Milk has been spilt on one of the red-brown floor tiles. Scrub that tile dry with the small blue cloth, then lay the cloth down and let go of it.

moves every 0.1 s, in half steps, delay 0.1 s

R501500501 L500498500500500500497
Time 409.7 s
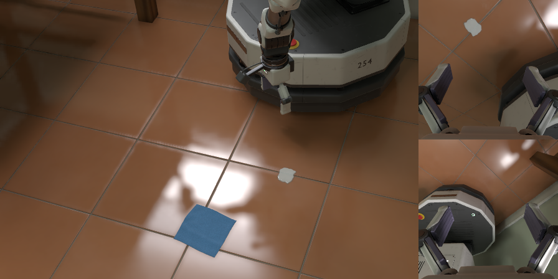C546 R432701683500600500460500592096e496611711 L520787561500600500460500592096e532662530

L490504490498498504500
L476512475496494510494
L458524457494490514500
L440534441493490515496
L432544432493488515500
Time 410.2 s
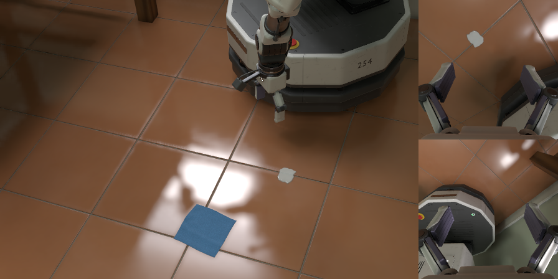C546 R432701683500600500460500592096e496611711 L514791555494600497456499590088e532664528

L428546428491488514496
L429548426493488513500
L429550426491488514497
L431554428490486513500
L431556431490486513496
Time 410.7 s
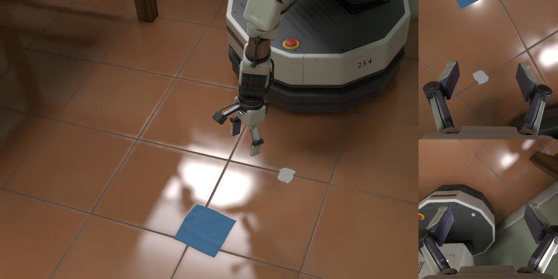C546 R432701683500600500460500592096e496611711 L496803537484598490447500585079e521672531

L432558432490488513500
L433560434487488512496
L433562434487486512500
L435564435487486512497
L438568438488488514500
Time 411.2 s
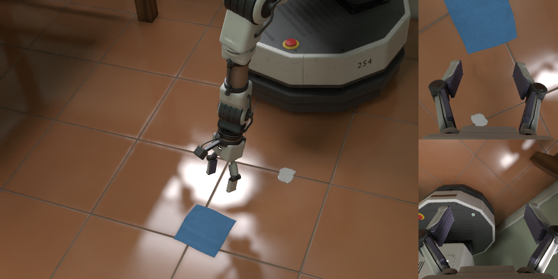C546 R432701683500600500460500592096e496611711 L479819520477595479437502578070e507688536

L442570442487488515497
L450562451490490515500
L461548462491490514500
L475528477494494511500
L489512491
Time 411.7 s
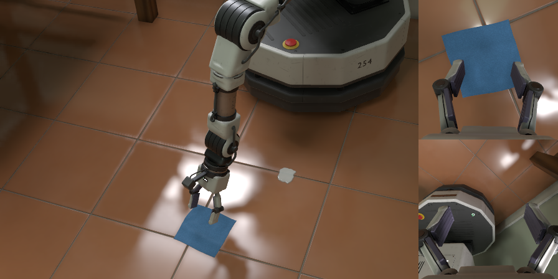C546 R432701683500600500460500592096e496611711 L467834508469590469430501572066e501709541

hold
hold
hold
hold
hold
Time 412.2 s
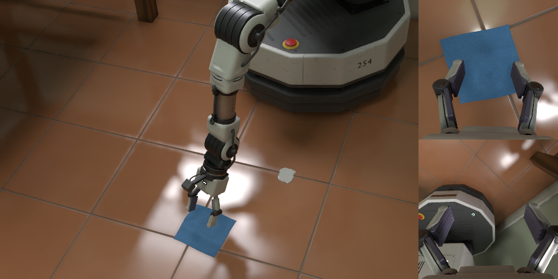C546 R432701683500600500460500592096e496611711 L466835507468589468430500571066e501712542

hold
L501496499
hold
hold
hold
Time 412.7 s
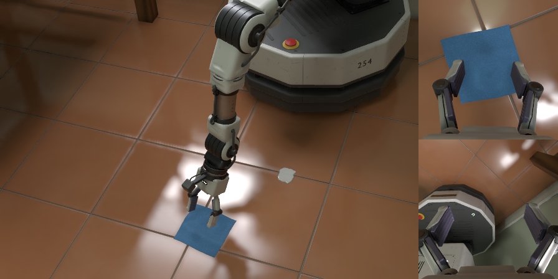C546 R432701683500600500460500592096e496611711 L466835507468589468430500571066e501712541

L506516503
L511534503
L511544503501500499500
L507536502
L501526501501500499500
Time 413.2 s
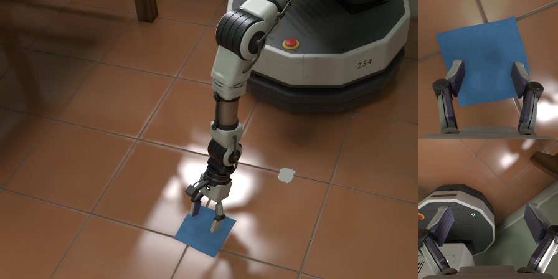C546 R432701683500600500460500592096e496611711 L468842507468590469430500571066e501717542

L501518501
L500512500
L500510500
hold
hold
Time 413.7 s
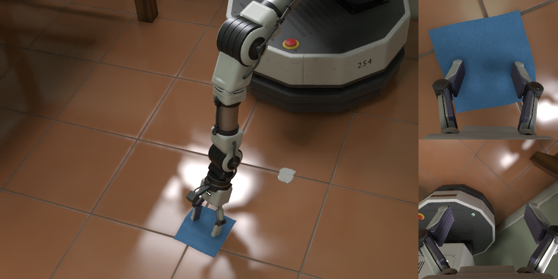C546 R432701683500600500460500592096e496611711 L468846507469590469430500571067e501723544

L501500501
hold
hold
L501500501500500500490
L503498503500500500490
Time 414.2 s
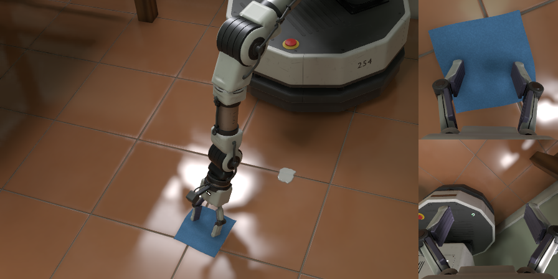C546 R432701683500600500460500592096e496611711 L468846507469590469430500571066e501723544

L503498503500500500490
R500498500 L503500503500500500490
L503498503500500500490
L501498501500500500490
L501498501500500500490
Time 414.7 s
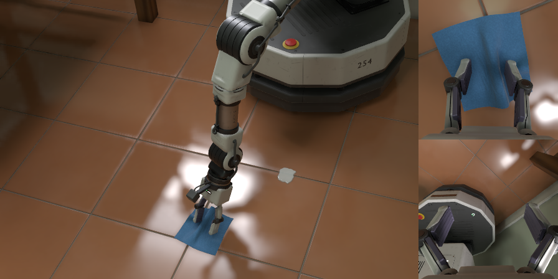C546 R432701683500600500460500592096e496611711 L468845508469590469430500571044e501722544

L500498500500500500490
L500498500500500500490
L500500500501500501490
L501500501501500501490
L501500501500500500490
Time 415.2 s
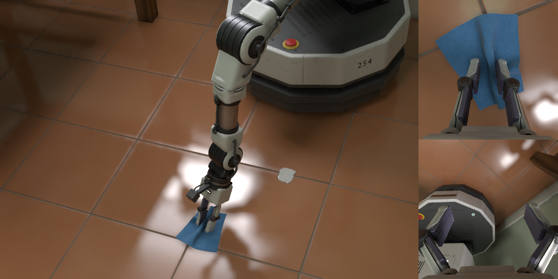C546 R432701683500600500460500592096e496611711 L468845508469590469430500571020e501722544

L500500500500500500490
L500500500500500500493
L500500500
L499500501500500500495
hold
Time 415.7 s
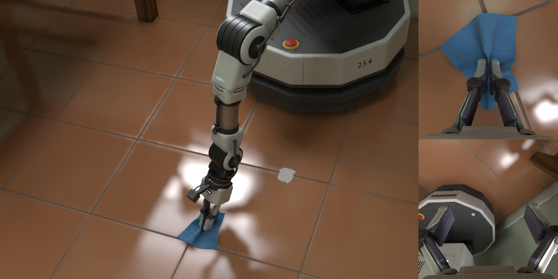C546 R432701683500600500460500592096e496611711 L468845508469590469430500571002e501722543

L501496501
L504474504503500497500
L511450512506500494500
L529434527509500495500
L551436548510502493500
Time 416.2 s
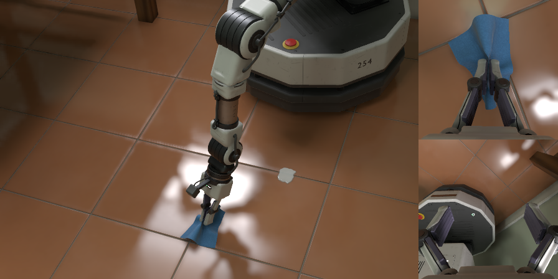C546 R432701683500600500460500592096e496611711 L470839509471591471430500571002e501716542

L568450565511502492500
L576468577511500492500
L582484579510500490500
L583492581509500489500
L582498579509500489500
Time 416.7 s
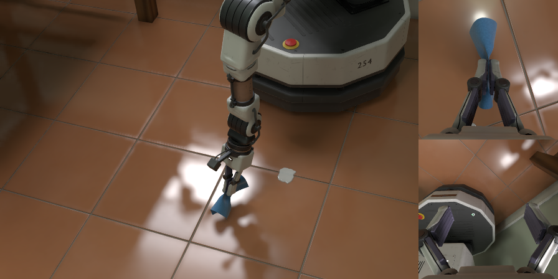C546 R432701683500600500460500592096e496611711 L487830526477595479430499572002e504701537

L583502581509500489500
L583506581510500490500
L579506577510500490500
L568506565509500492500
L553504549507500493500
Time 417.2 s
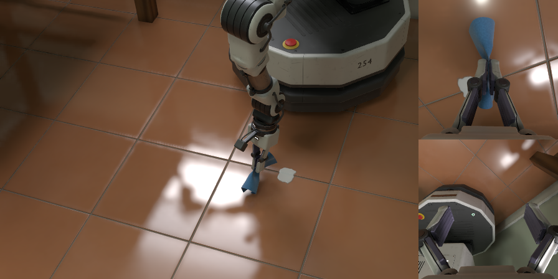C546 R432701683500600500460500592096e496611711 L508832546485598486430499572002e505702537

L531502529506500494500
hold
hold
hold
hold
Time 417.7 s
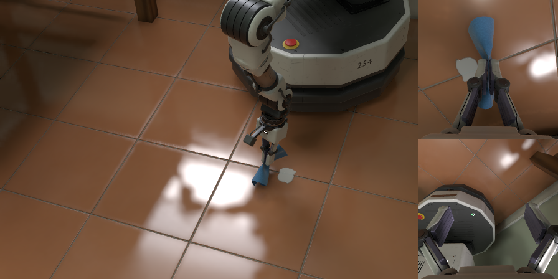C546 R432701683500600500460500592096e496611711 L513832551488599489430499572002e505704537

L501522499
L501546499499500499500
L503560500
L500552500
L501540499
